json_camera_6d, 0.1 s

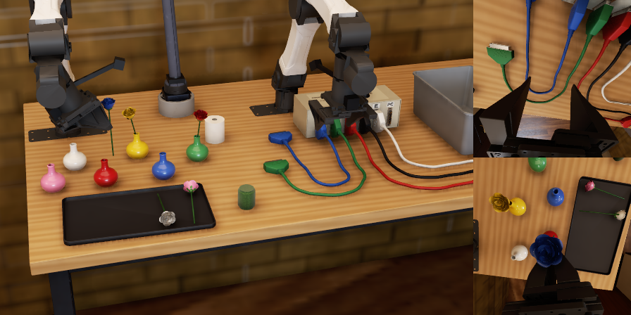R -282 -71 1601, 36 73 58, 54 34 -77, 2. L 224 -79 1710, -2 85 53, 96 -13 25, 75. Camera 1647, 0 -88 -47
{"right": {"position": [-0.282, -0.071, 1.601], "rotation": [0.759, -0.590, 0.277, 0.545, 0.341, -0.766], "gripper": 0.002}, "left": {"position": [0.224, -0.079, 1.710], "rotation": [-0.280, -0.511, 0.813, 0.960, -0.132, 0.248], "gripper": 0.075}}

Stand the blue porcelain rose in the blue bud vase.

{"right": {"position": [-0.241, -0.077, 1.605], "rotation": [0.759, -0.593, 0.269, 0.545, 0.351, -0.762], "gripper": 0.000}, "left": {"position": [0.224, -0.079, 1.710], "rotation": [-0.280, -0.511, 0.813, 0.960, -0.132, 0.247], "gripper": 0.075}}
